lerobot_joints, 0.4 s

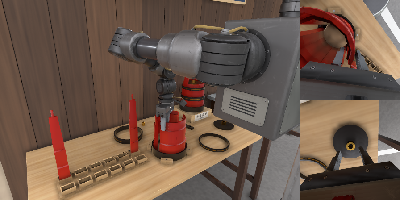R joints 81 49 -124 79 -49 2 -57, 498 -468 76, -1 0 -100, -1 -100 0, 54. L joints 94 11 -119 106 -61 -3 -148, 457 99 186, 0 0 -100, -49 87 0, 35. Torso joints 826. Base. Camera -191 620 631, 78 -52 -35, -56 -83 0
{"right_j1.pos": 81.1, "right_j2.pos": 49.0, "right_j3.pos": -123.9, "right_j4.pos": 78.8, "right_j5.pos": -49.3, "right_j6.pos": 1.6, "right_j7.pos": -57.3, "right_grip.pos": 49, "left_j1.pos": 94.1, "left_j2.pos": 10.8, "left_j3.pos": -119.2, "left_j4.pos": 105.5, "left_j5.pos": -61.3, "left_j6.pos": -3.3, "left_j7.pos": -147.7, "left_grip.pos": 32, "t1.pos": 825.8, "forward.pos": 0.0, "left.pos": 0.0, "turn_left.pos": 0.0}

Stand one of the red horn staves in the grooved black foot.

{"right_j1.pos": 81.1, "right_j2.pos": 49.1, "right_j3.pos": -123.9, "right_j4.pos": 78.9, "right_j5.pos": -49.2, "right_j6.pos": 1.6, "right_j7.pos": -57.3, "right_grip.pos": 49, "left_j1.pos": 97.8, "left_j2.pos": 11.6, "left_j3.pos": -117.1, "left_j4.pos": 108.3, "left_j5.pos": -63.3, "left_j6.pos": -0.4, "left_j7.pos": -145.3, "left_grip.pos": 32, "t1.pos": 826.0, "forward.pos": 0.0, "left.pos": 0.0, "turn_left.pos": 0.0}
